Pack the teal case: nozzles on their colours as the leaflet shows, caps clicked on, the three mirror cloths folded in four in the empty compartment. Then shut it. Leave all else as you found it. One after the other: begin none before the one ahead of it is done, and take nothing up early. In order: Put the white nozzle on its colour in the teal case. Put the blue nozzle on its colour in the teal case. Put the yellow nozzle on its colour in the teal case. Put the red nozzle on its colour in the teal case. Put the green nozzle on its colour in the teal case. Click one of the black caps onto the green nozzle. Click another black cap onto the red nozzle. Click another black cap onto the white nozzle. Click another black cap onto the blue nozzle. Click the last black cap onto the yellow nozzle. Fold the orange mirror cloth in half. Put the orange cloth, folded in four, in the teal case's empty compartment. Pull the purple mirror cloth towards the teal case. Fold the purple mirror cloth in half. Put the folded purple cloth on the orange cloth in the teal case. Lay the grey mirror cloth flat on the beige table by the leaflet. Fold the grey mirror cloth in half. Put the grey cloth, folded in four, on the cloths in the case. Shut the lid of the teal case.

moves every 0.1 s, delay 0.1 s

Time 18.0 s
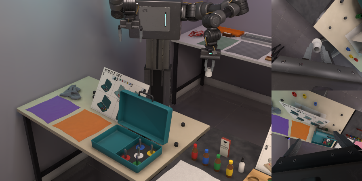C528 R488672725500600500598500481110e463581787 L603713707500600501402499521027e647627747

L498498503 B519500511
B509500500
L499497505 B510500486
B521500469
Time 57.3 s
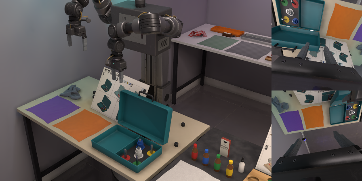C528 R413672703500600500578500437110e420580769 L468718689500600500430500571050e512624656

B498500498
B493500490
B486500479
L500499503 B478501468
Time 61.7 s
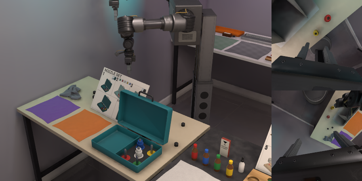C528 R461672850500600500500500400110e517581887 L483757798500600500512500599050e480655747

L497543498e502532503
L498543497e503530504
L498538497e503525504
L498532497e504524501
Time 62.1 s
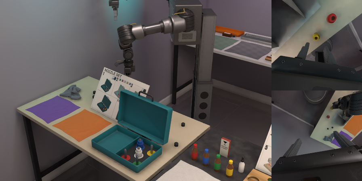C528 R461672850500600500500500400110e517580887 L481776797500600500512500599050e481669749

L498524498e503517502
L499517498e503513500
L499508499e501505501
Le500501501
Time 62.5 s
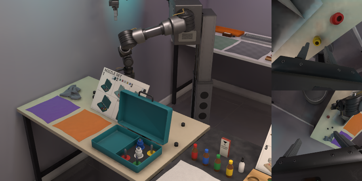C528 R461672850500600500500500400110e517580887 L481787796500600500512500599050e482677750

hold
L500500501
L500502500500500500494
L501511500
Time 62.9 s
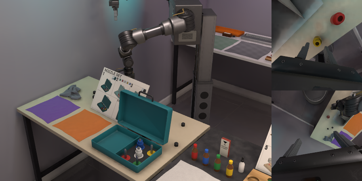C528 R461672850500600500500500400110e517580887 L481788796500600500512500599050e482678750

L501520500
L500524501e507524501
L500522501e508524499
L501514500e506516498
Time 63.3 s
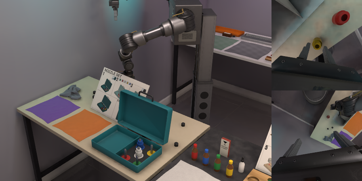C528 R461672850500600500500500400110e517580887 L481795796500600500512500599044e484684751

L501505500
hold
hold
L500500500500500500493
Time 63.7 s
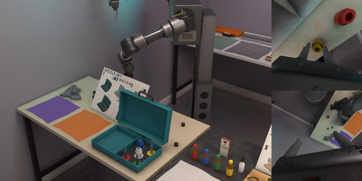C528 R461672850500600500500500400110e517580887 L481799796500600500512500599044e486688750

hold
hold
L500499500500500500493
hold
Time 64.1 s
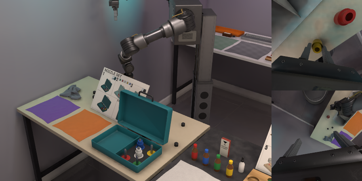C528 R461672850500600500500500400110e517580887 L481799796500600500512500599031e486688750

L500500500500500500493
hold
L500500500500500500493
hold
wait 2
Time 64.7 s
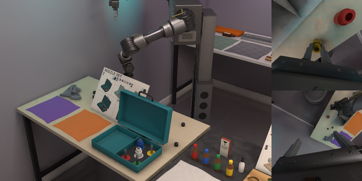C528 R461672850500600500500500400110e517580887 L481799796500600500512500599027e486688750

hold
L500490500
L500478500
L499466500
L500459500
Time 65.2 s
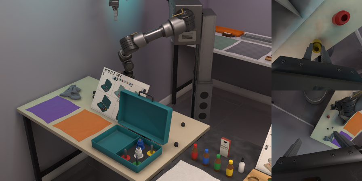C528 R461672850500600500500500400110e517580887 L481790796499600500512500599027e484683748

L501453500
L501450501e493461494
L501448501
L501448501
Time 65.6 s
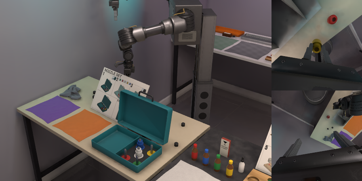C528 R461672850500600500500500400110e517580887 L481772796499600500512500599027e482671745

L501448501500500499500
L501449501
L500449499
L499450495
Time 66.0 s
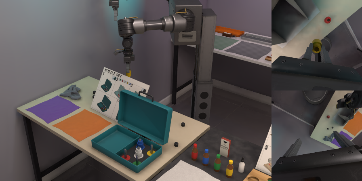C528 R461672850500600500500500400110e517580887 L481747796499600500512500599027e482651742

L497454486e509462484
L494459475e514464475
L491469465500499499500
L489478456e520480464
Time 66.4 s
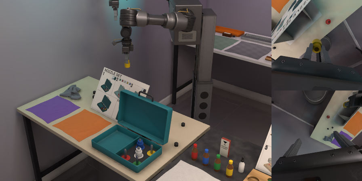C528 R461672851500600500500500400110e517580887 L479731789500600500512500599027e485639735

L487484452500498500500e523478463
L487487451e524483465
L488487452
L488486453499499500500
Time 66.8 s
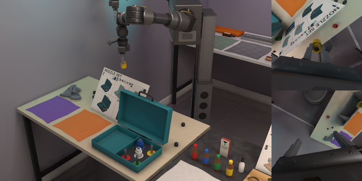C528 R461672850500600500500500400110e517580887 L473724769500600501510499599027e494631719

L487487453499498500500
L487487452
L487487452500499500500
L487487453500498500500e519495482
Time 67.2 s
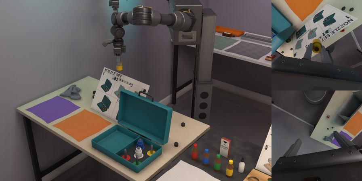C528 R461672850500600500500500400110e517580887 L467718748500600500508500600027e503629706

L489489458e516493487
L491490465
L493492474
L495495483499499500500
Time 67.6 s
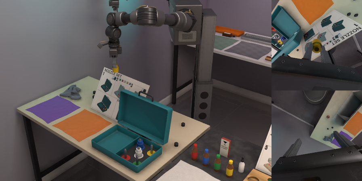C528 R461672850500600500500500400110e517580887 L462714731500600501507499600027e510627700

L497497491
L499499497
hold
hold
hold
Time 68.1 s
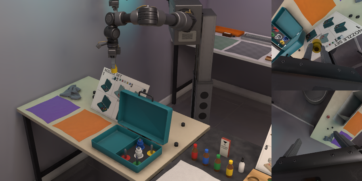C528 R461672850500600500500500400110e517580887 L461713728500600500506500600027e511627699

hold
B502500502
B508500510
B516500521
R497501498 L498501498 B524501531
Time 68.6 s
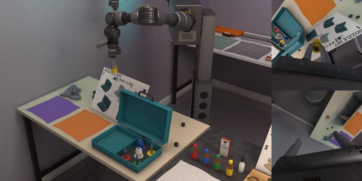C528 R460671849500600500502500400110e514580886 L461712727500600500505500600027e511627698

L498502497 B532501541
L498502497501500500500 B539502549
B545502558
R500500498 L500501498 B550503564
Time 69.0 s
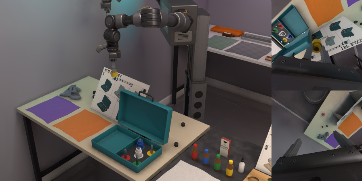C528 R445672832500600500514500401110e495580875 L461713710500600500492500600027e515627688

B555503571
B557504574
B559504576
R500500498 B561504578
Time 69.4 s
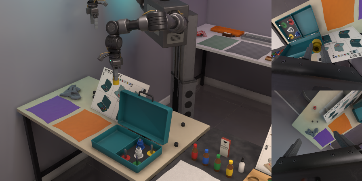C528 R424672798500600500535500406110e464580851 L466713683500600500472500596027e524627672

B559504576
B558504576
B555504571
B551504565
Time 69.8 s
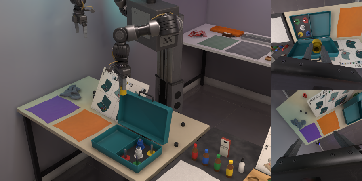C528 R410672756500600500556500417110e436580817 L478713654500600500450500586027e537627658

B546503558
B539502549
R501499503 L500498502 B532502541
B525502532
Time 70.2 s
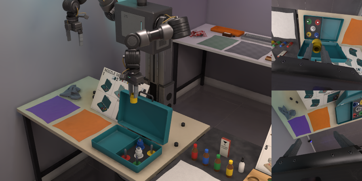C528 R406672721500600500570500429110e421580787 L491713634500600501435499576027e549627649

B517501520
R501499504 L500498503 B508501509
R499499505
hold
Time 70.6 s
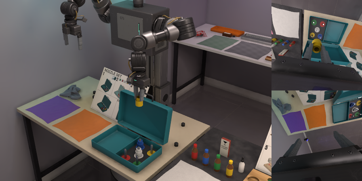C528 R406672708500600501575500434110e416580775 L497713627500600501430499571027e553627646

hold
L500500500
hold
hold
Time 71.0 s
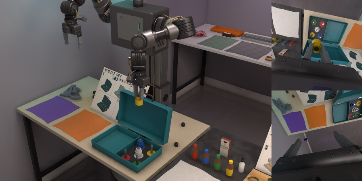C528 R406672710500600500575500434110e416580775 L497712628500600500430500571027e553627646

hold
hold
L500500502 B500500500
L503507501
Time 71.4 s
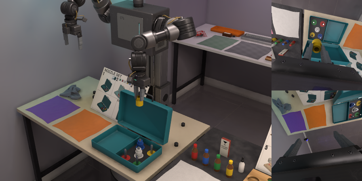C528 R406672709500600500575500434110e416580775 L497713627500600500430500571027e553627646

L507516500500499500500
L511525499
L513531500500498500500
L514535501
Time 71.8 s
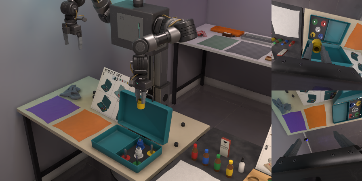C528 R406672709500600500575500434110e416580775 L500719627500600500429500570027e555631645

L514537501500498500500
L514538502499498500500
L513538502499498500500
L511539503e509526498
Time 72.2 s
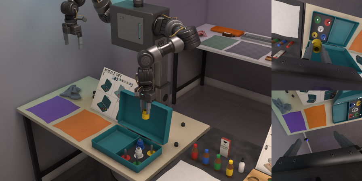C528 R406672709500600500575500434110e416580775 L507737628500600500427500568027e559643643

L509538503
L507535504
L504530505
L502522504e503520499
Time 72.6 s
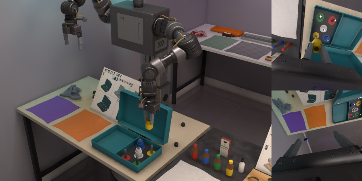C528 R406672709500600500575500434110e416580775 L510752629500600500426500567027e560650642

L502514503
L502508502
hold
hold
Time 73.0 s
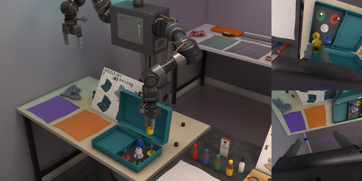C528 R406672709500600500575500434110e416580775 L511759630500600500426500567027e561657642

hold
hold
hold
L501506501
L502514503
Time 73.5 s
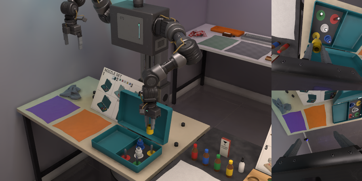C528 R406672709500600500575500434110e416580775 L511760630500600500426500567027e561657642

L504523505
L505529506500499501500
L504531505
L503530504
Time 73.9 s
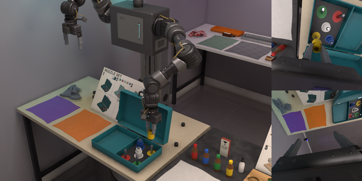C528 R406672709500600500575500434110e416580775 L513770632500600500426500567027e560662642

L502523502
L501515501
hold
hold
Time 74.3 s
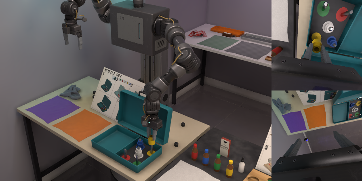C528 R406672709500600500575500434110e416580775 L514779633500600500426500567027e559668643

hold
L500500500
hold
L499502500
L499504500
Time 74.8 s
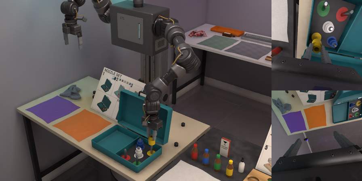C528 R406672709500600500575500434110e416580775 L514779632499600500426500567027e559669643

L500505501
L500506501
L500506500
L500506500
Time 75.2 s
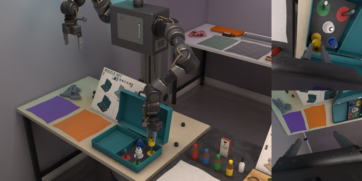C528 R406672709500600500575500434110e416580775 L513781632499600500426500567027e558670643

L500506502
L500506502
L500506502
L500505502
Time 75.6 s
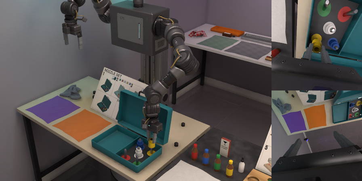C528 R406672709500600500575500434110e416580775 L513784632499600499425500567027e557672643

L500505502
L500506502
L500506502
L500505502
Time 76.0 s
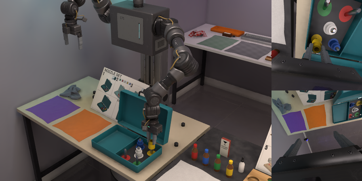C528 R406672709500600500575500434110e416580775 L513786632499600499425500567027e556673643

L500505502
L500506502
L500506502
L500506502
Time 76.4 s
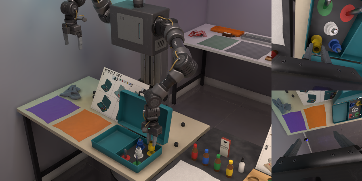C528 R406672709500600500575500434110e416580775 L513789632499600499425500567027e556675644

L500506502
L499506502e495501500
L499505502
L500505502
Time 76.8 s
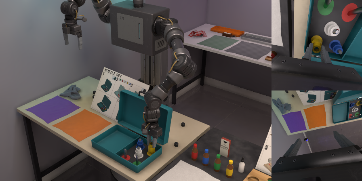C528 R406672709500600500575500434110e416580775 L513791632499600499426500567027e554676644

L500506502
L500506502
L500506502
L500505502
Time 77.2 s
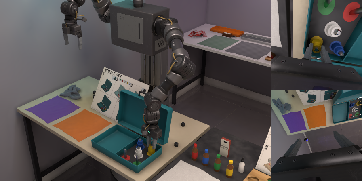C528 R406672709500600500575500434110e416580775 L514794632499600500425500567027e553677644

L500505502
L499505502
L499504502
L500499501
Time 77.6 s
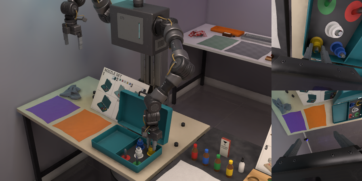C528 R406672709500600500575500434110e416580775 L513796632500600500425500567027e552679644

hold
L500500501
hold
hold
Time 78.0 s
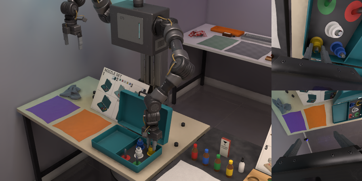C528 R406672709500600500575500434110e416580775 L513796632499600500426500567027e552679644

hold
L500500501500500500511
hold
L500500501
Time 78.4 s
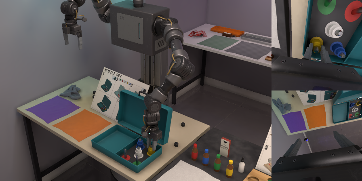C528 R406672709500600500575500434110e416580775 L513796632499600500426500567031e552679644

hold
hold
hold
L500489500
L500477500
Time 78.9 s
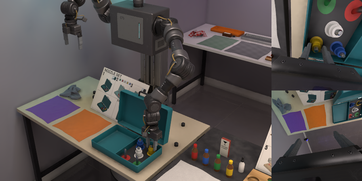C528 R406672709500600500575500434110e416580775 L514795633500600500426500567038e552679644

L500466500
L500460499501500500512
L498454497
L497451496
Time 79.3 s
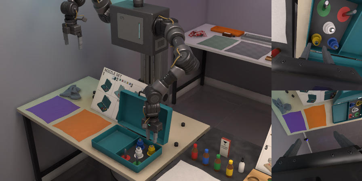C528 R406672709500600500575500434110e416580775 L513780632499600500426499567040e558670643

L495450495
L494450494e504469499
L494450494500500499500
L494449494
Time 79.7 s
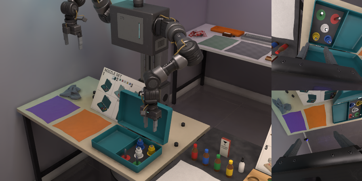C528 R406672709500600500575500434110e416580775 L511756629499600500426499567050e562655643

L494451496
L492450497
L487454504e493475501
L480458513e487470501
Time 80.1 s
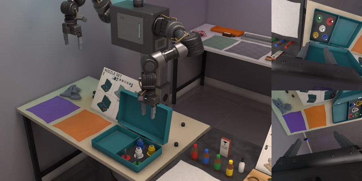C528 R406672709500600500575500434110e416580775 L508737628499600500426500567050e563647643

L475468525e481472501
L471478533e477481500
L468487537e471482500
L468492539e466482501
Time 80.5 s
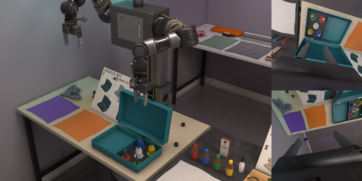C528 R406672710500600500575500434110e416580775 L497725640500600500426500567050e556636644

L469495539e465487501
L468495540e464492501
L468495540501500500500e461493503
L468495540
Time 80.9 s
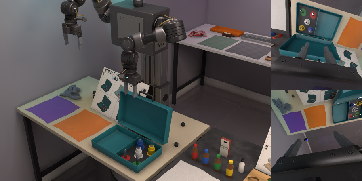C528 R406672709500600500575500434110e416580775 L484722657500600500426500567050e541630645

L468494540
L469494540
L469495540
L469495539
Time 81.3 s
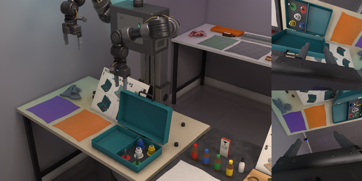C528 R406672709500600500575500434110e416580775 L471720675500600500426500567050e524628648

L472495535e462492515
L477496529
L483497522
L488498516
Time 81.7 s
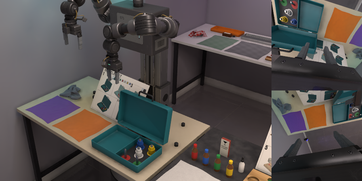C528 R406672710500600500575500434110e416580775 L461718689500600500426500567050e507625655

L494499507
hold
hold
hold
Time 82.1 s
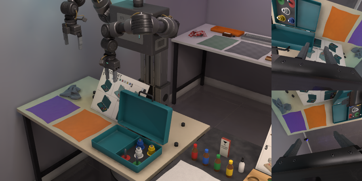C528 R406672709500600500575500434110e416580775 L458718692500600500426500567050e503625657

L500499501
B498500496
B495500488
B491500479
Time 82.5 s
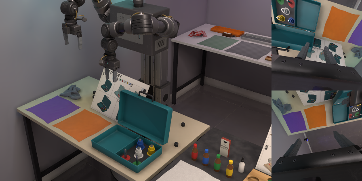C528 R406672710500600500574500433110e416580776 L458718693500600501426500567050e502625657

R500499503 B488500470
B484501462
B481501455
L499500502 B478501449
